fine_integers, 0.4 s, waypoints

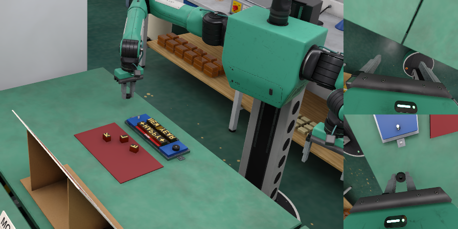R 360 -447 63, 0 0 -100, 95 -30 0, 26. L 468 423 233, 0 0 -100, 0 -100 0, 110. Base. Camera 1672 720 1055, -70 -50 -52, -62 78 9
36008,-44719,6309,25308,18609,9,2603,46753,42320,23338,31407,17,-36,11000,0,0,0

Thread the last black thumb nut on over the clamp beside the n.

37836,-40988,6347,15700,27216,-16,0,46749,42320,23331,31405,15,-43,11000,11,9,1
